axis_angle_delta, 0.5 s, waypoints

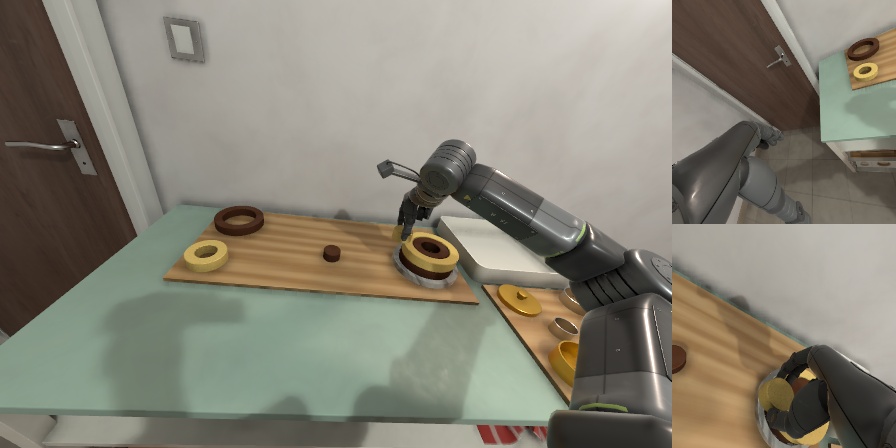R 496 -485 149, 0 0 -100, 73 -68 0, 39, tips 16 19 124, 23 73 125, 6 72 125, -10 43 57, -22 41 52. L 374 351 377, 0 0 -100, -100 0 0, 96, tips 15 12 123, 21 -106 124, 4 -106 125, -13 -107 122, -28 -104 102. Base. Head -32 21. Camera 186 -50 445, 70 -50 -52, -52 -85 12

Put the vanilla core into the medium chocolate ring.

right position: -2.9 -9.7 -1.8; rotation: -0.11 -0.11 -0.99 2.0; gripper: 2.4; thumb: 0.0 0.5 -0.1; index: 0.1 -0.2 0.0; middle: 0.0 -0.3 -0.1; ring: 0.0 0.0 0.0; little: 0.1 -0.1 0.1
left position: 0.0 0.0 -0.1; rotation: 0.58 0.01 0.82 0.2
base: 0.0 0.0 0.0
